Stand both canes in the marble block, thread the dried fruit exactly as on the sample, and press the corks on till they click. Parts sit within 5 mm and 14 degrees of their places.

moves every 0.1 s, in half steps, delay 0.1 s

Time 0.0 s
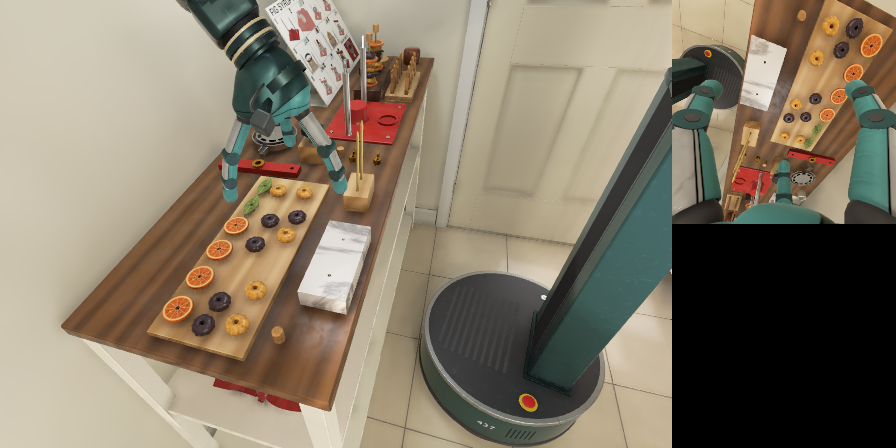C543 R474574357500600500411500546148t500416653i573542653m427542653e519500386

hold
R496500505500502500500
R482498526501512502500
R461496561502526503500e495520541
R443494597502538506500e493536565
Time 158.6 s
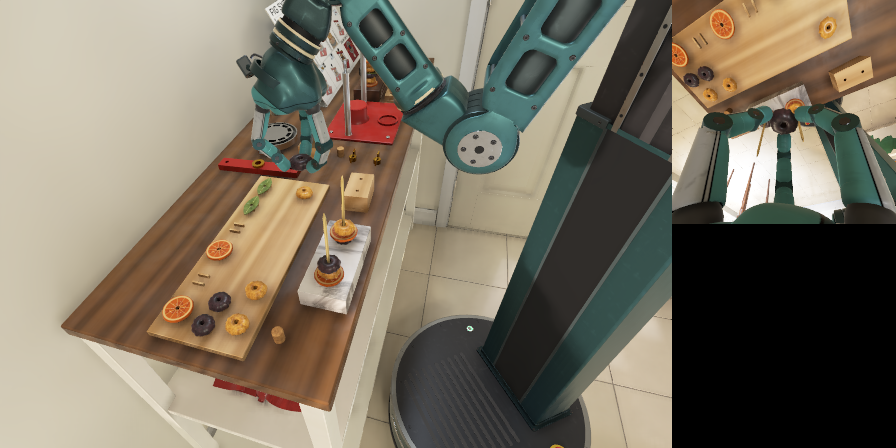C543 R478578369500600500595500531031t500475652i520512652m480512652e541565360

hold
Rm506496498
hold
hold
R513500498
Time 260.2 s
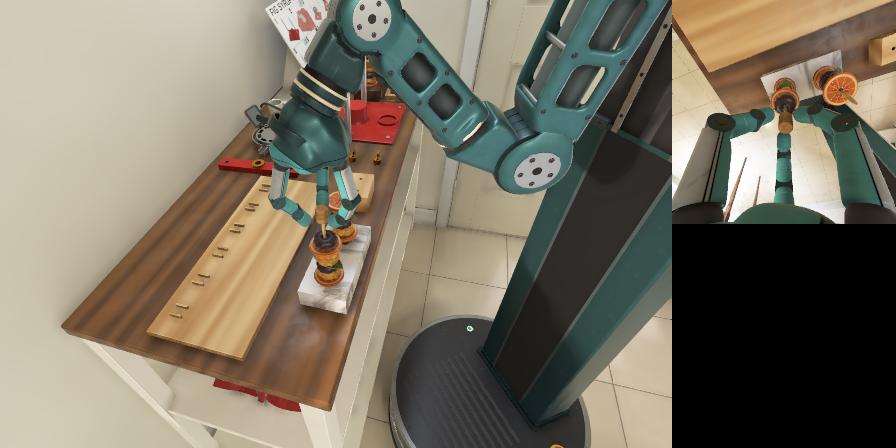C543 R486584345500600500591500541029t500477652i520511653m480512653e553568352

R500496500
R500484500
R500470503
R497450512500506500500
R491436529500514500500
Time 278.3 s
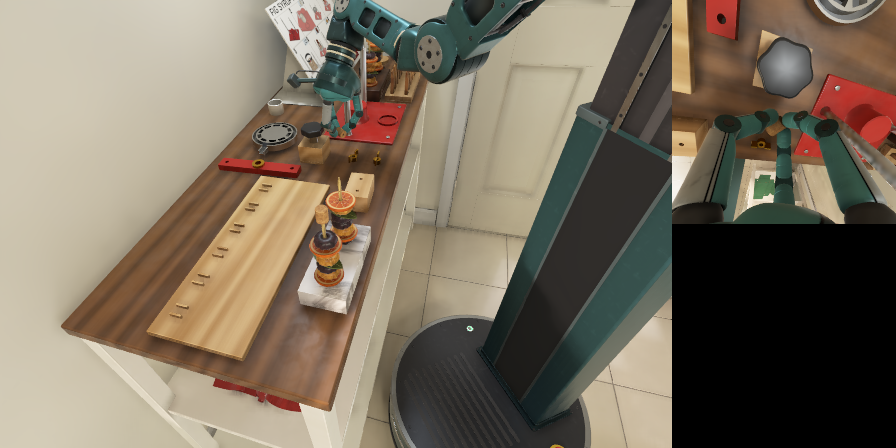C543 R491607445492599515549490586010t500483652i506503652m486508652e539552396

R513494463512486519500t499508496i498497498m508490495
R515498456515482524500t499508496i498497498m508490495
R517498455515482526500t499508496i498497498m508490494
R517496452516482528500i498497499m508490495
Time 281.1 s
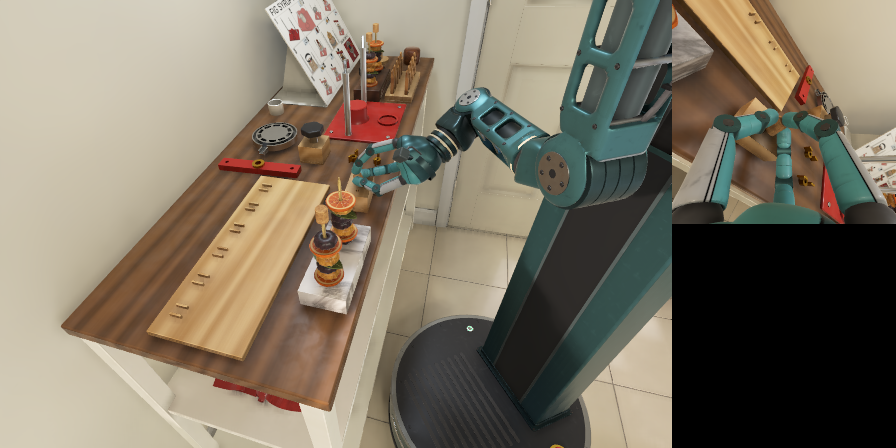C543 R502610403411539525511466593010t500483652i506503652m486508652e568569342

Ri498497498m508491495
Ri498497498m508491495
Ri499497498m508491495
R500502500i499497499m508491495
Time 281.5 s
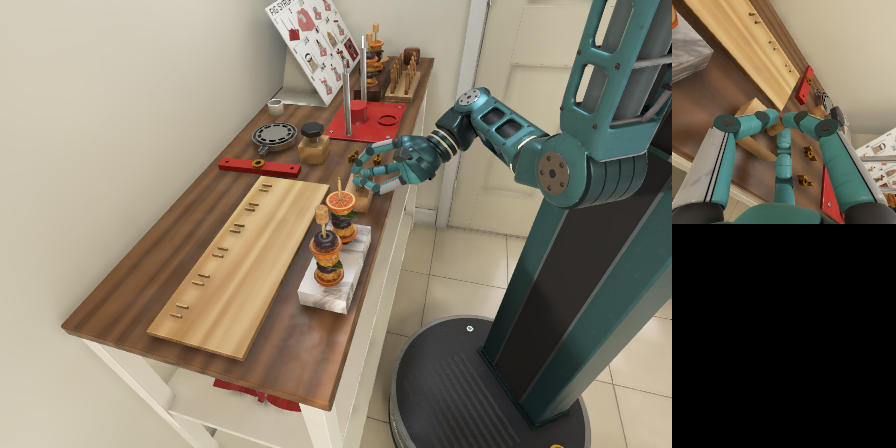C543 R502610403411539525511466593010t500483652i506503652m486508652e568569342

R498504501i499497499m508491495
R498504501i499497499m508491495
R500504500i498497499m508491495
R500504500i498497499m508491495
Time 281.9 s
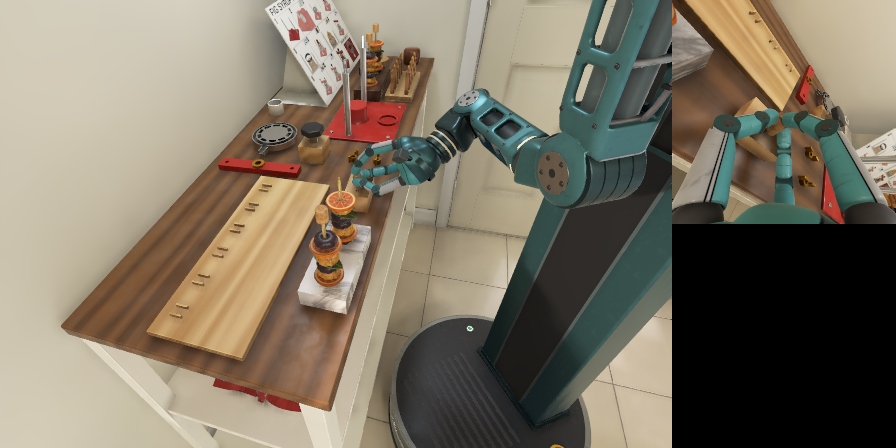C543 R501611403411539525511466593010t500483652i506503652m486508652e568569342

Ri498497499m508491495
Ri498496498m508491495
Ri498496498m508491495
Ri498496498m508491495
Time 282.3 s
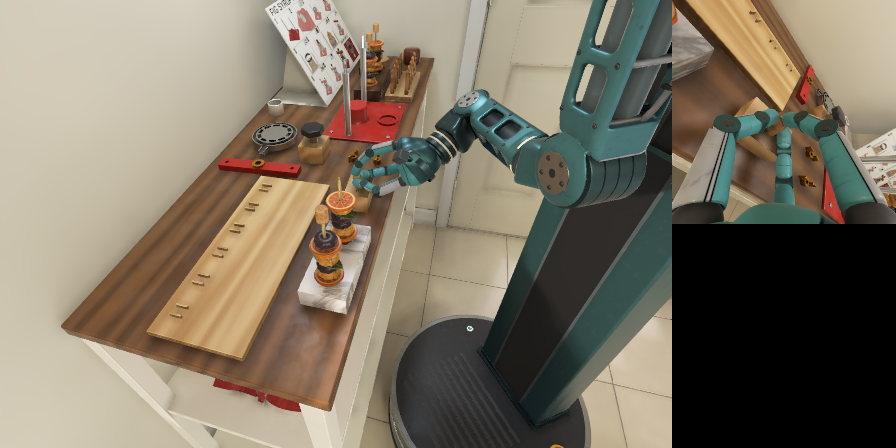C543 R501611403411539525511466593010t500483652i506503652m486508652e568569342

Rt500504498i499498499m504495497
Rt500501500i500500501m501500500
Rt500499500i501501500m499501500
Rt500498500i502501500m499501500
Rt500498500i502501500m498501500
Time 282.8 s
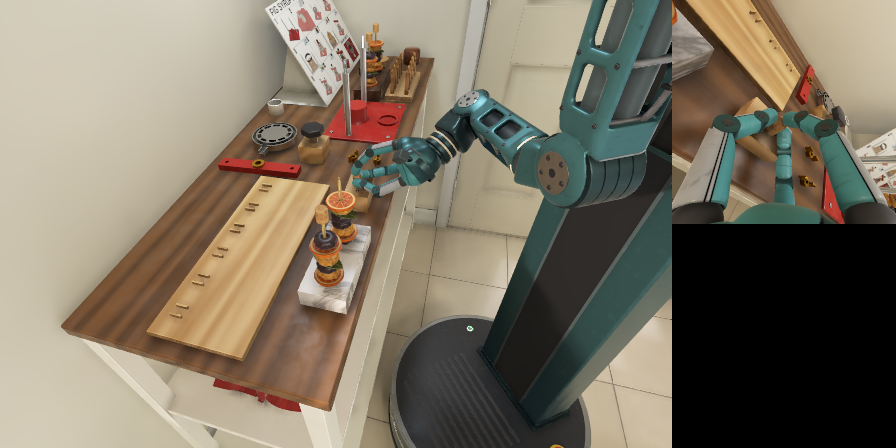C543 R501611403411539525511466593013t500482652i507504652m484509652e568569342

Rt500497500i503502500m498501500
Rt500491500i511506500m492505500
Ri514508500m490506500
Rt500495500m489506500
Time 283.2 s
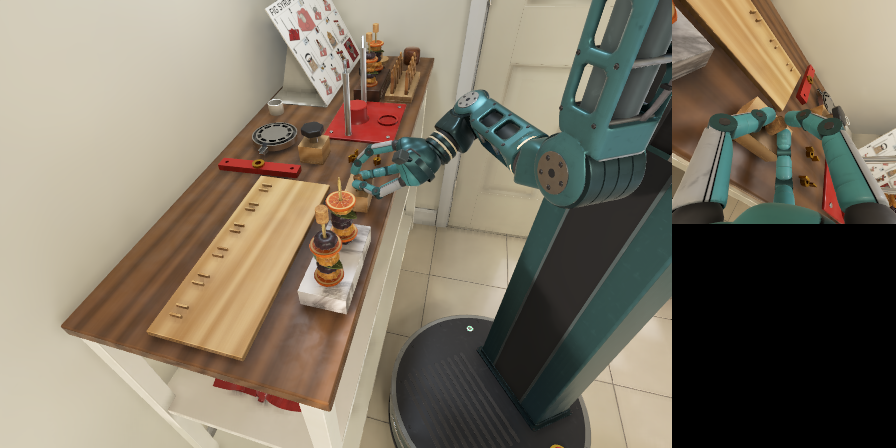C543 R501611403411539525511466593023t500476652i512507652m483510651e568569342

Rt500501500m490506501
Rm490506502
hold
R500504500m491505502
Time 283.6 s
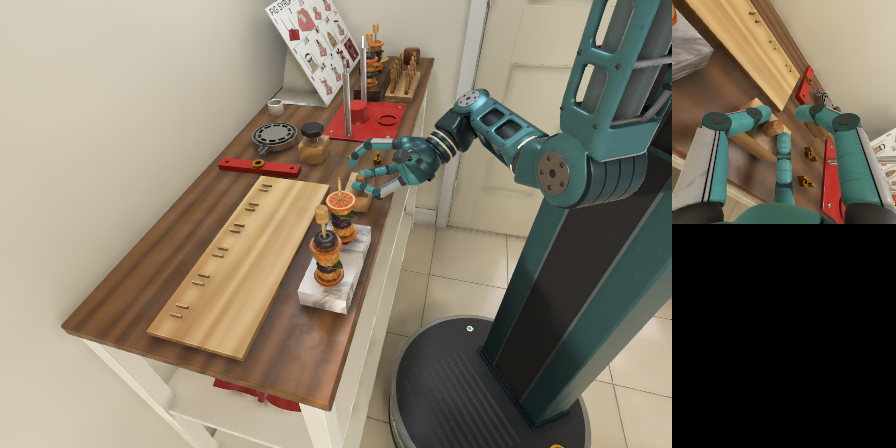C543 R501611403411539525511465593034t500475652i522513652m478513651e568569342

Rm491505503
R500504500m491505503
R500502500m491505503
hold
R500502500
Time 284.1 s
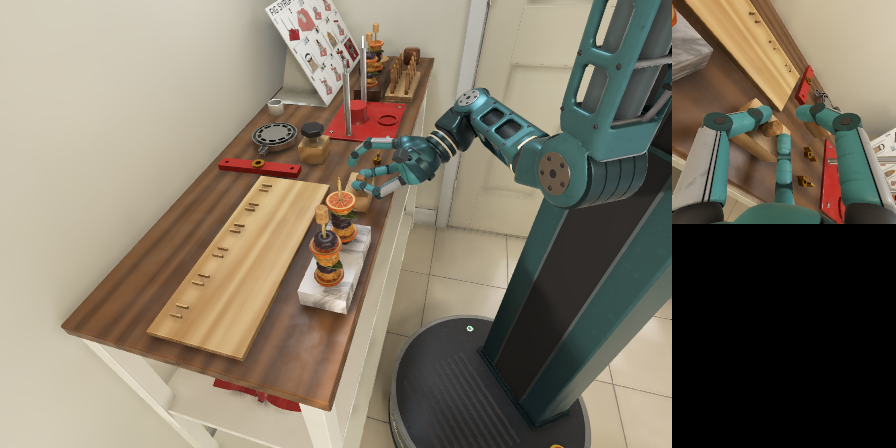C543 R501610403412539525511465593036t500475652i522513652m475514653e568569342

R506500498
R515496496
R524490495m496502501
R527484493
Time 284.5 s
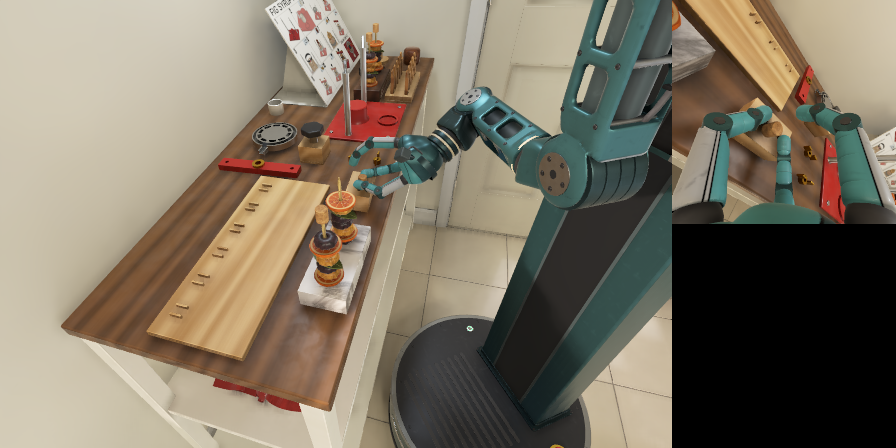C543 R503610403412539525511465593040t500475652i522513652m470517654e567569340

R521478494497502500500m506496499
R510472497496506498500m508495498
R502476499491510494500
R497486500484518489500
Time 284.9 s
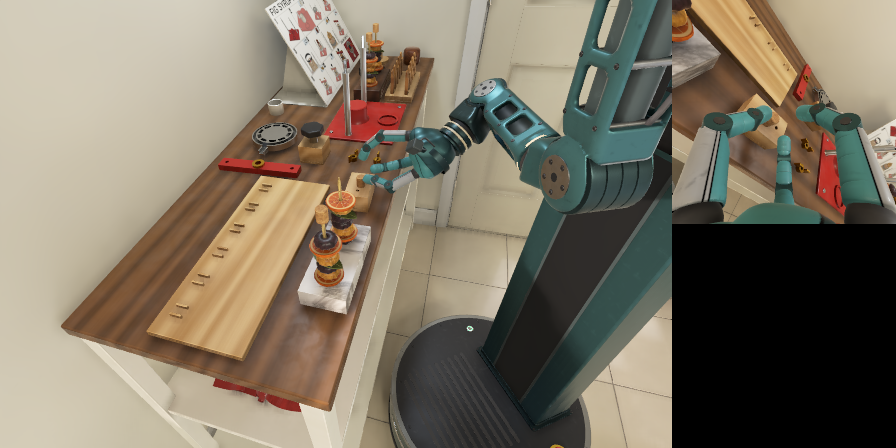C543 R507605402413541527513468594036t500475652i522513652m475514653e567568337

R494492499481522484500m502499500
R493494500479524486500
R493494500479526486500
R494496499478526484500
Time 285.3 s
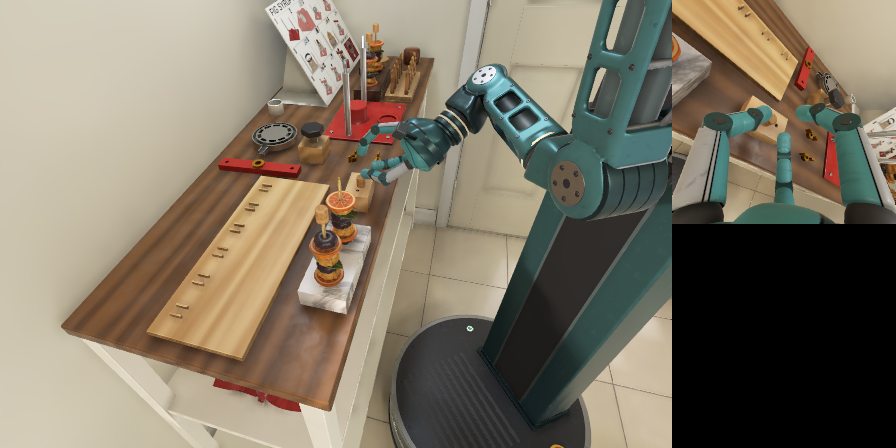C543 R506603402423554533526480594034t500475652i522513652m478513652e570567335

R494496499478526484500
R494496502478526484500
R494496502478526484500
R494496502479526486500
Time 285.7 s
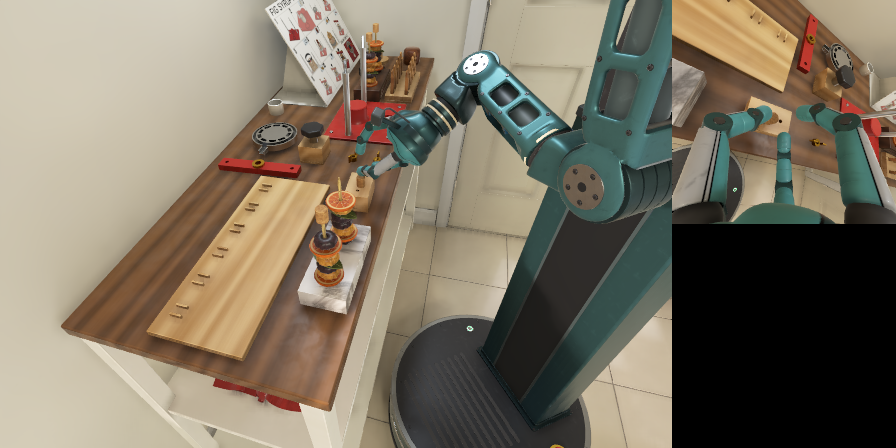C543 R505603402437569537543491590034t500475652i522513652m478513652e572568336

R496496501479526486500
R493496500478526484500
R493494500478526484500
R494496502478524484500
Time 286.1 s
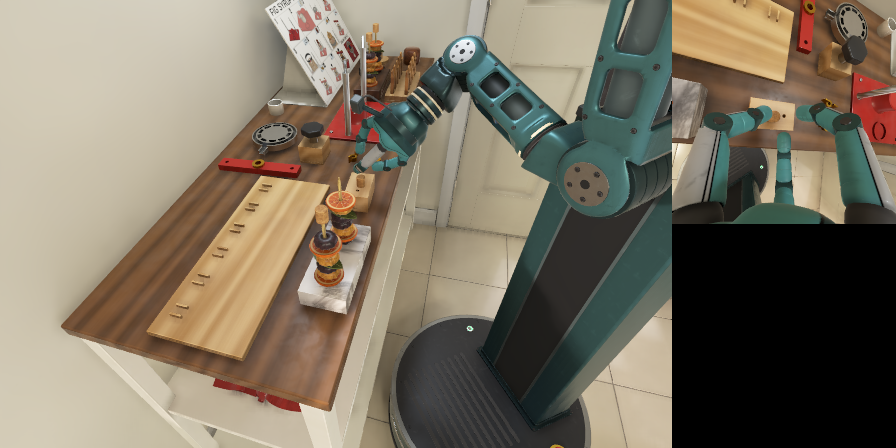C543 R504602402453581535559499581034t500475652i522513652m478513652e572568340

R495496504478524484500
R494496502478526484500
R494496502478526484500
R494496502478526484500
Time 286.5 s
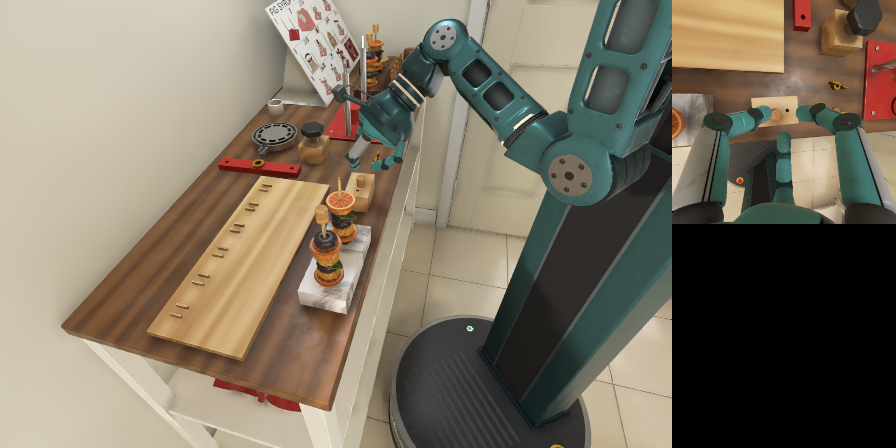C543 R504602403470591529573503568034t500475652i522513652m478513652e569569347

R494496502478526484500
R494496502479526486500
R494498502478526484500
R494498502478526484500
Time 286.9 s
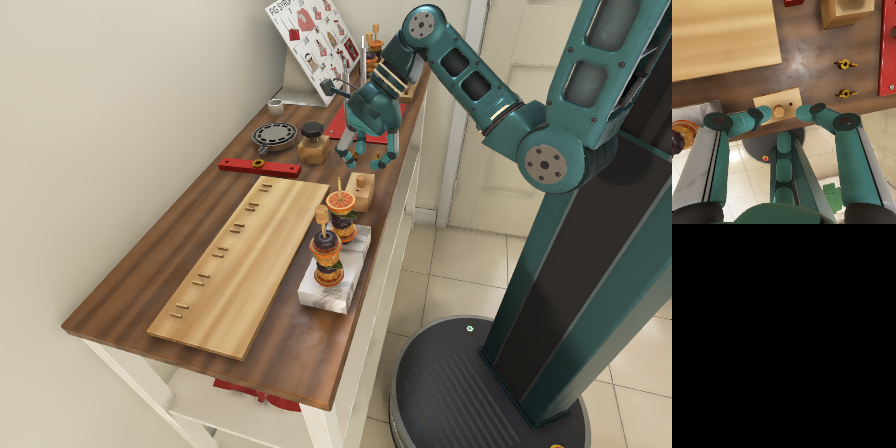C543 R503601403485597518585504552034t500475652i522513652m478513652e564569354

R494496502479524486500
R494496502480522487500
R495498504486518488500
R498498501491510492500
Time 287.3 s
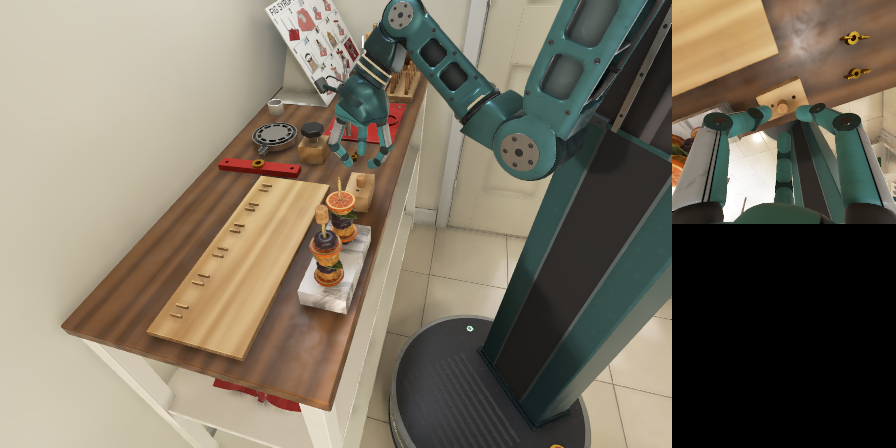C543 R502601403497600504593501535034t500475652i522513652m478513652e558568361

R500498500495506496500
R500500500
hold
R500500500500500500500
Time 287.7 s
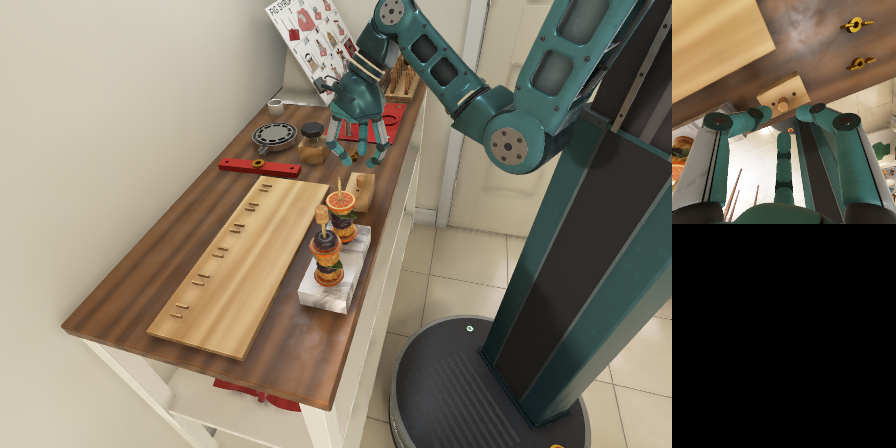C543 R502600403500600500595500532034t500475652i522513652m478513652e557568362

hold
hold
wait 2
R502514499
R500530497
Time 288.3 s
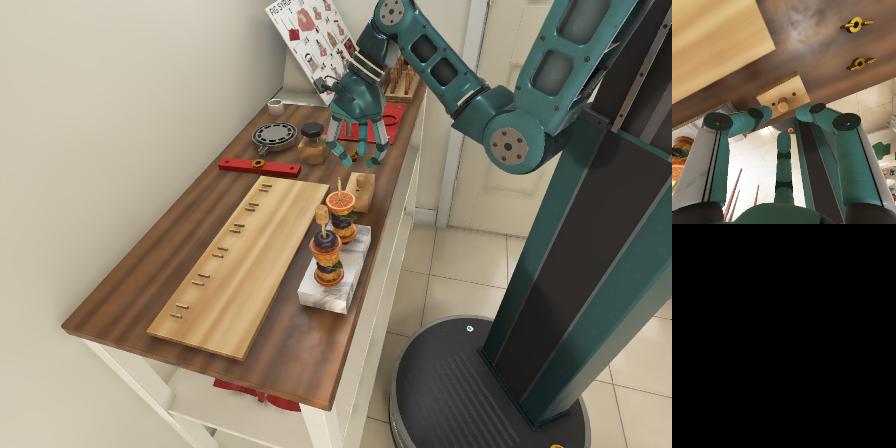C543 R502601403500600500595500532034t500475652i522513652m478513652e558568361

R500544497
R500550497
R500544500
R500532500
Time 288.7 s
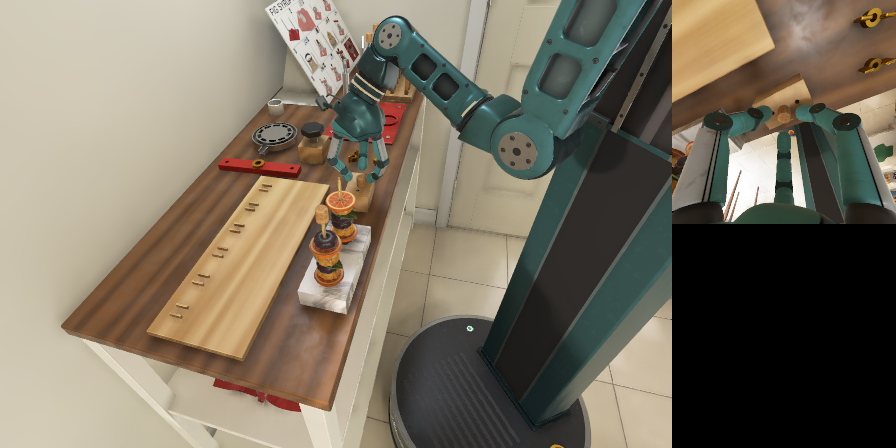C543 R502611403500600500595500532034t500475652i522513652m478513652e559569359

R500518500
hold
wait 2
Rt500504500i496498500m504497500
hold
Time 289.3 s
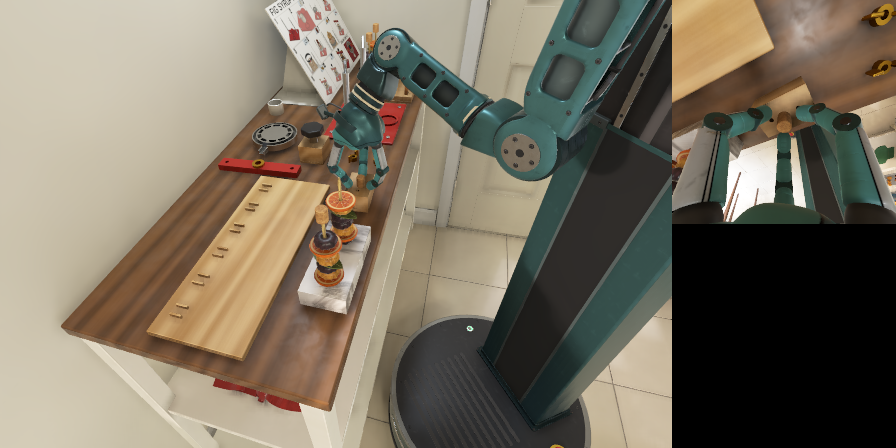C543 R502613403500600500595500532034t500475652i522513652m478513653e560569359

Rt500504500i496498500m505497500
Rt500504500i496498500m505497500
Rt500504500i496498500m505497500
Rt500504500i496498500m505497500
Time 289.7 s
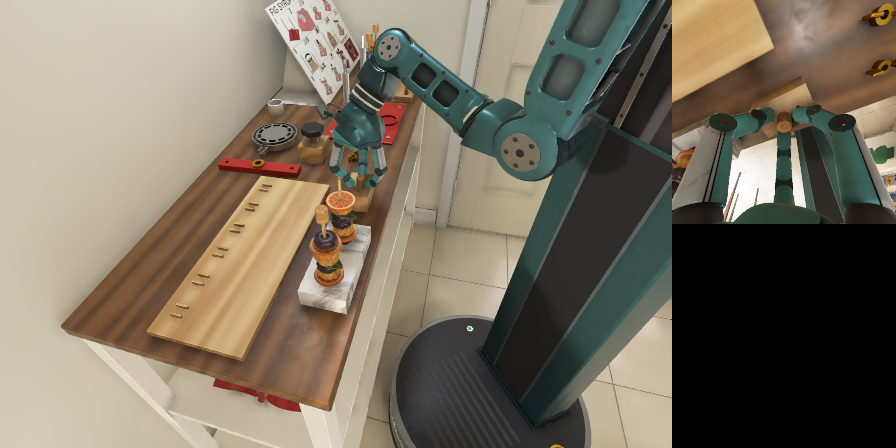C543 R502613403500600500595500532022t500480652i517510652m484509653e560569359

Rt500504500i496497500m505497500
Rt500504500i496497500m505497500
Rt500501500i499499499m502499499
Rt500504498i494497497m507496496
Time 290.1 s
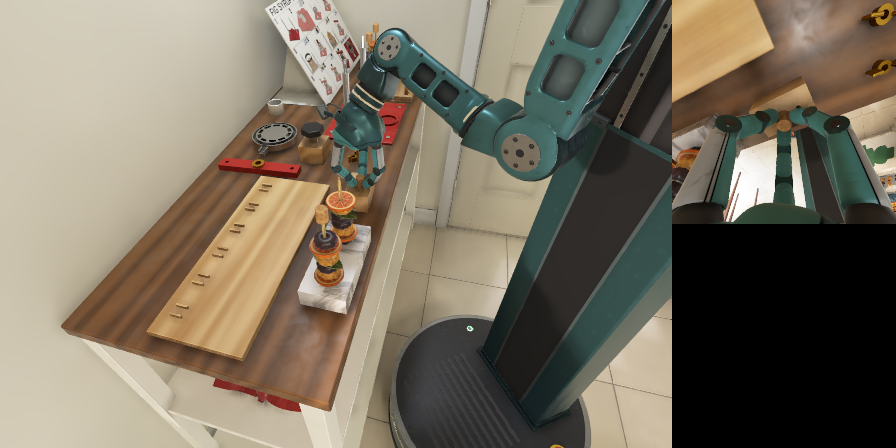C543 R502613403500600500595500532015t500484653i514508653m488507654e560569359

Rt500508496i489494494m511493493
Rt500510494i486492492m514492491
R500492500
R500478500t500509496
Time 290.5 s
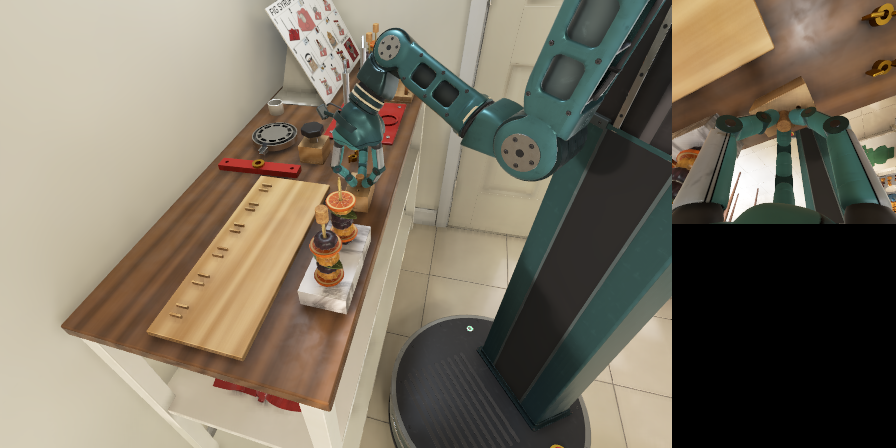C543 R502613403500600500595500532012t500485651i513508652m489506652e560569359

R498458494
R496442481500502500500m512493493
R494432462
R490432440499502498500
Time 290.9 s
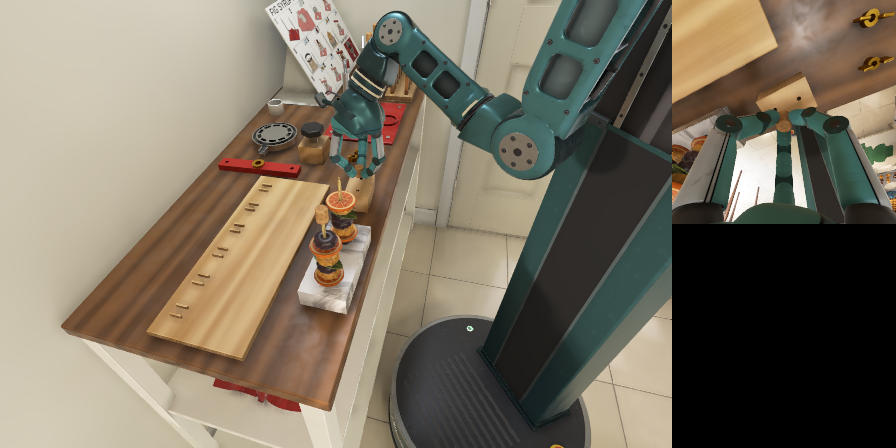C543 R501603400500600501595500531012t500485652i513508652m489506652e559569359

R488434427499502498500
R487434422500504500500
R486434421498504501500
R486434421497504500500
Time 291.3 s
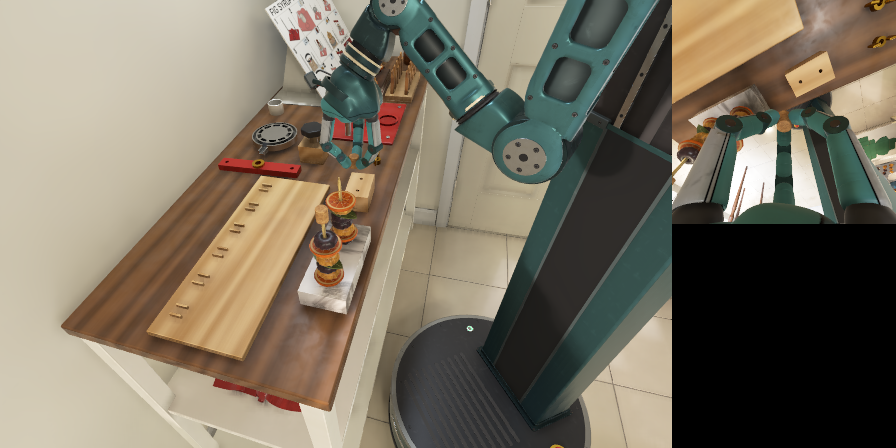C543 R498589384500600501596500529012t500485652i513508652m489506652e558569357

R487442425
R487454430
R490470440498502501500
R493486458
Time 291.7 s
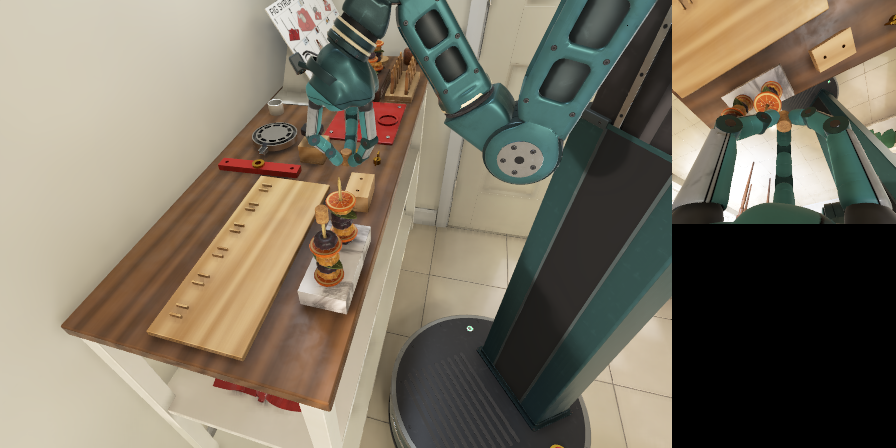C543 R495577369500600500596500527012t500485652i513508652m489506652e553568356

R496496478
R497500490
hold
R499500498
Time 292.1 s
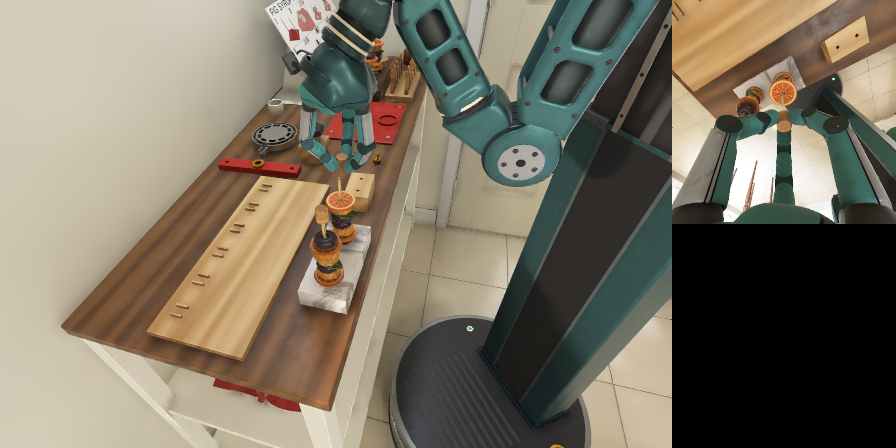C543 R494576364500600500596500527012t500485652i513508652m489506652e553568356

hold
hold
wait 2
R497504502
R494508505
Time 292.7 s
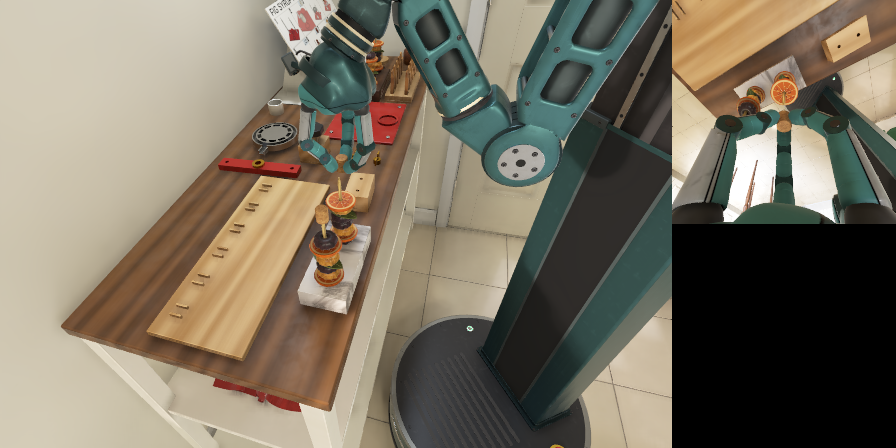C543 R494576364500600500596500527012t500485652i513508652m489506652e553568356

R494512505
R495516504
R497516502
R500514500
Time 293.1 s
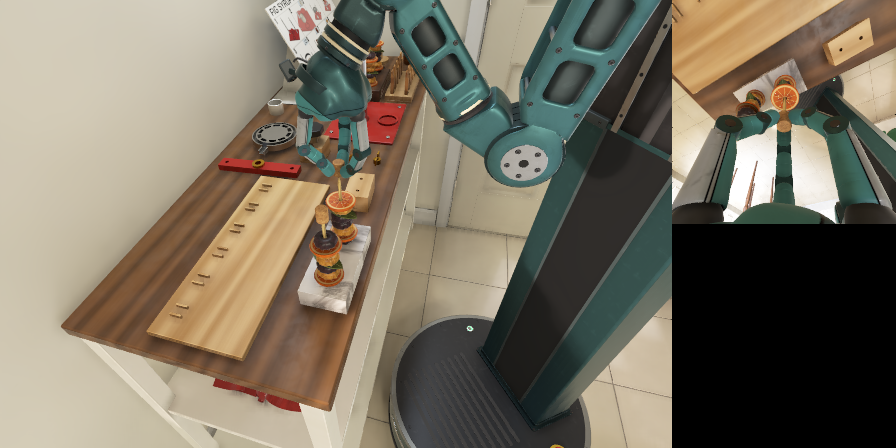C543 R493579365500600500596500527012t500485652i513508652m489506652e554568355

R500512500
R500512500
R500508500
R500504500
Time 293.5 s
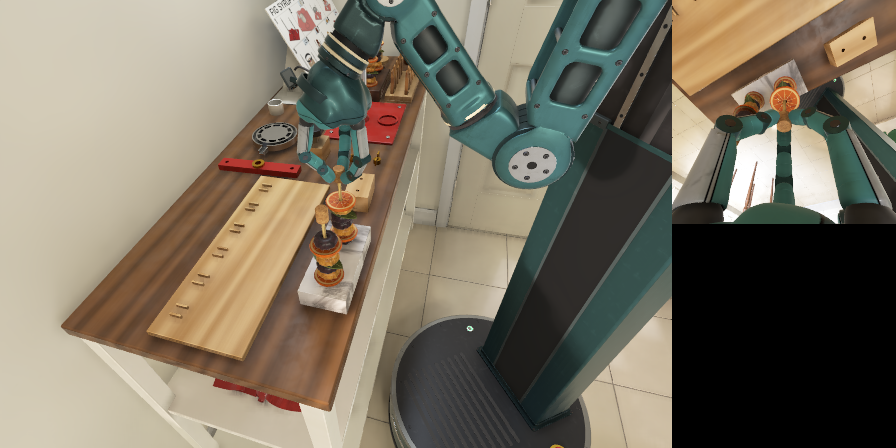C543 R493582365500600500596500527012t500485652i513508652m489506652e556569355

hold
hold
R500504500t500512494i484490490m516491491
R500506500t500521487i473484480m526485480
R501510502t500528482i466480471m534480471
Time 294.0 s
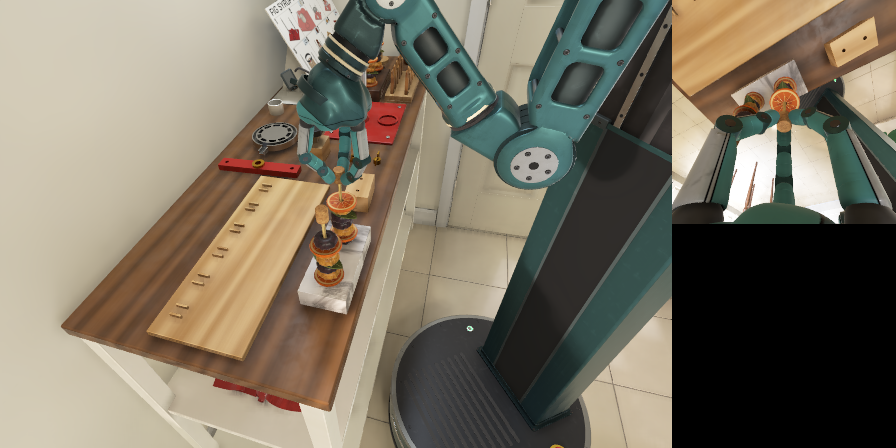C543 R493582365500600500596500527012t500485651i513507652m489506652e557569355

R500512503t500527482i466480470m534480470
R500514503i465479470m533481471
R500516500i465479470
R502516499i465479470
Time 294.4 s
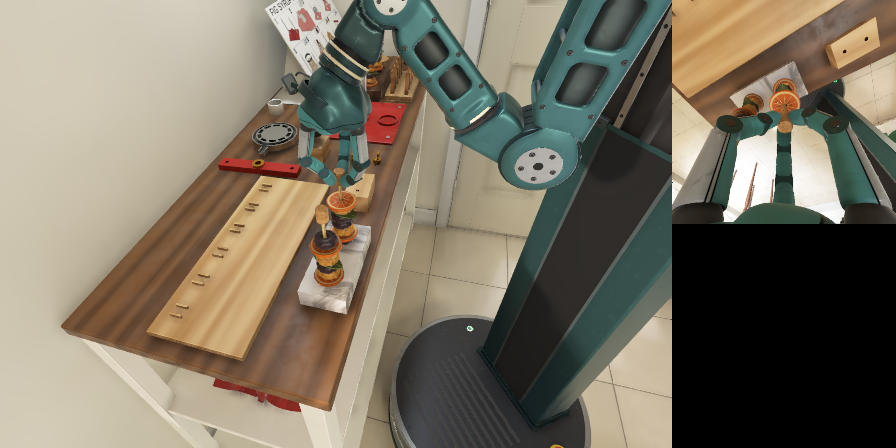C543 R493584365500600500596500527010t500487650i513508651m490506651e558569354

R500512500
R500512500
R500512500500500497500
R500506500
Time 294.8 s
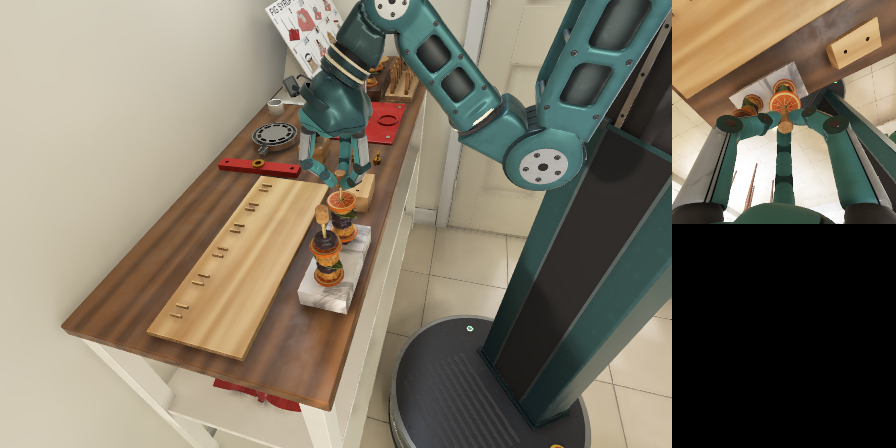C543 R493585365499600500596501527010t500487650i513508651m490506651e558569354

R499502498
R499502498
R500500500
hold
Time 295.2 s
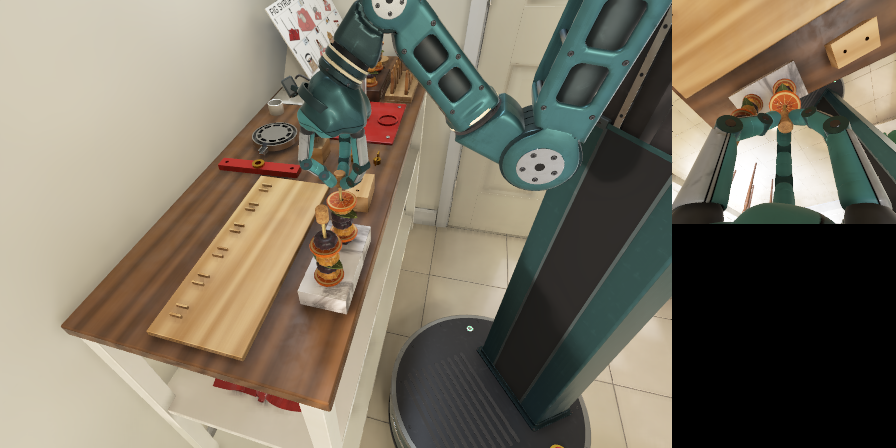C543 R493585365500600500596500527010t500487650i513508651m490506651e558569354

hold
Rt500519488i472483479m526486480
Rt500507497i489494495m510495495
R500500500t500499500i500500501m499500500
Rt500499500i501501500
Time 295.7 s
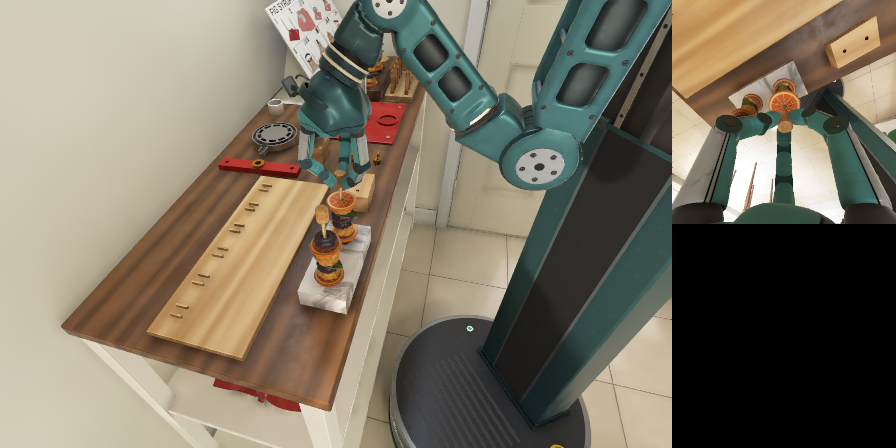C543 R493584365500600500596500527013t500485651i514508653m488507652e558569354

Rt500499499i501501499m499501499
Rt500499499i501501499m499501499
Rt500494500i504503500m494503500
Rt500485501i511506500m486508500
Rt500481502i515508500m483510501
Rt500480501i516509500m482511501
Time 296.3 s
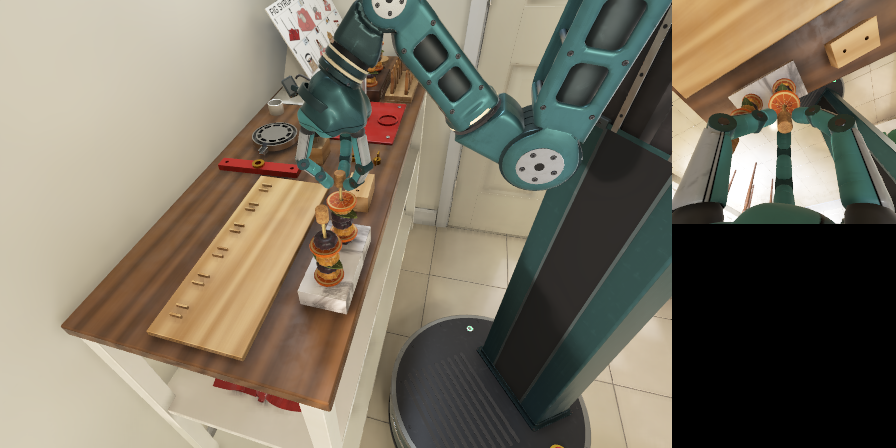C543 R493585365500600500596500527032t500475651i521512652m480511651e558569354

Rt500485501i514508501m485508501
hold
Ri505503500
hold
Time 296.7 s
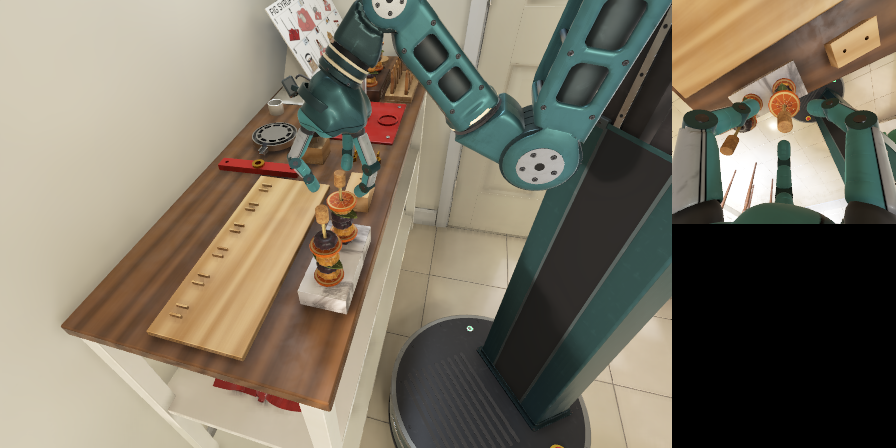C543 R493585365500600500596500527068t500457652i536521653m464521652e558569354

hold
R500498500
R500494500
R500484500
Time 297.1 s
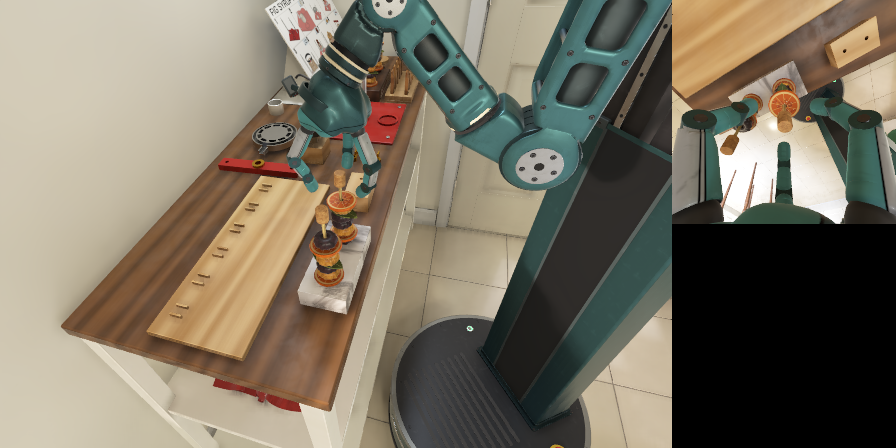C543 R493584365500600500596500527070t500457652i538522652m463521652e558569354

R499472498
R491456502
R478448504
R453458507
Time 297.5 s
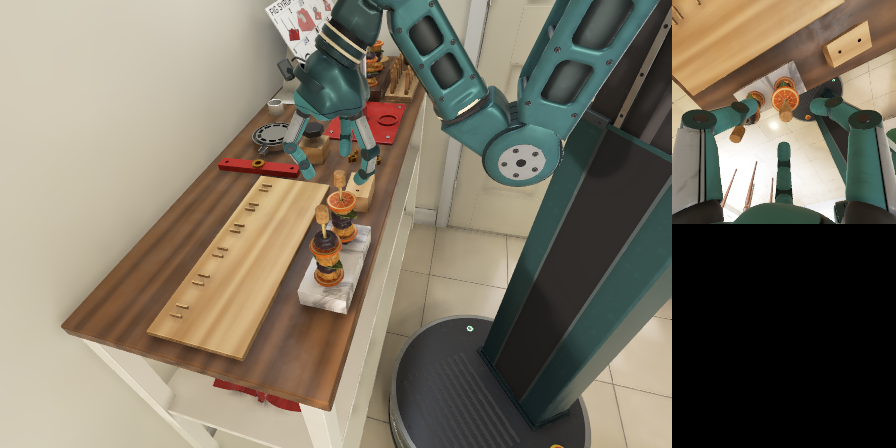C543 R491575365500600500596500527070t500457652i538522652m463521652e549567357

R431474511
R422484513
R425488513
R443490510
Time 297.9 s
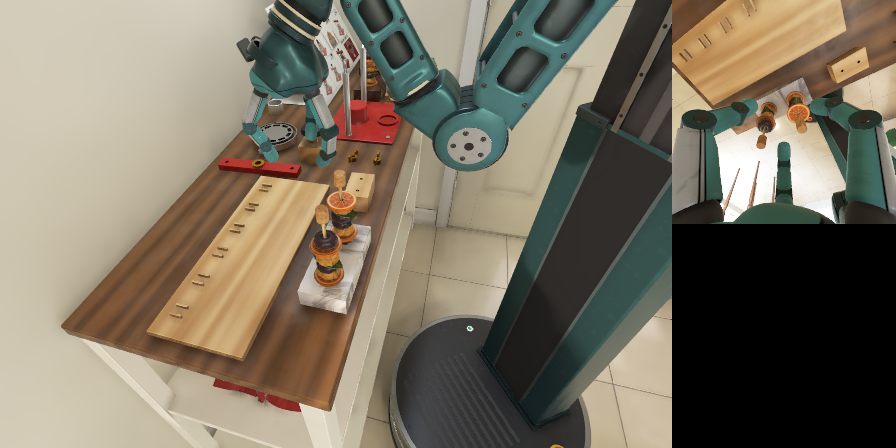C543 R475571368501600500596499527070t500457652i538522652m463521652e534563361

R465494506
R484496502
R494498502
hold
